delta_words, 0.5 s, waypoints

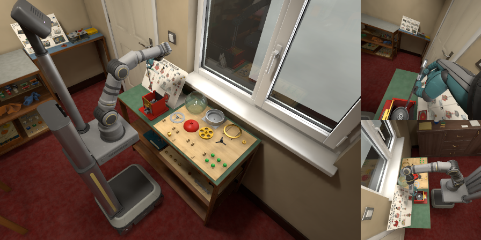R -211 759 1162, -38 91 -17, -39 0 92, 0, tips 15 30 90, 16 45 92, 5 38 54. Base. Camera 1920, 0 74 68, 100 0 0

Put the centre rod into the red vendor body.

R right 7 down 39 near 24t500504498i501496498m500500500
